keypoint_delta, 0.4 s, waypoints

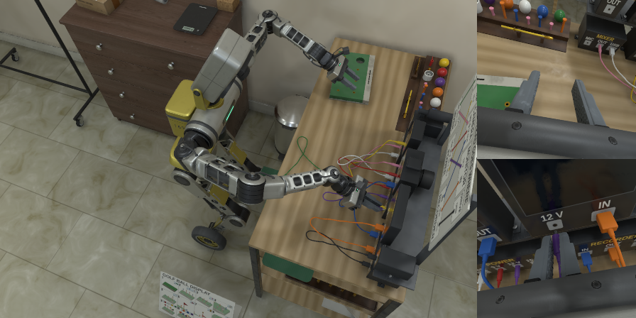R 386 1305 608, 81 48 -34, -39 0 -92, 10. L 391 1286 1169, 76 57 -31, -38 0 -92, 45. Base. Camera 2292, -6 84 53, 100 7 0

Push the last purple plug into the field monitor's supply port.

R515500494497500491504500510 L500500500 B500500500
